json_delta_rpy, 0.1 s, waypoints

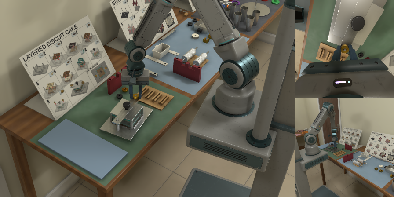R 456 60 885, 0 0 -100, 91 42 0, 24. Base. Camera -145 1244 1982, 32 -70 -64, -91 -42 1

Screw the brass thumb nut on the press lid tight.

{"arm": {"position": {"x": -0.2, "y": -0.4, "z": -0.3}, "rotation": {"roll": 0.0, "pitch": 0.0, "yaw": -38.2}, "grip": 0.09}}
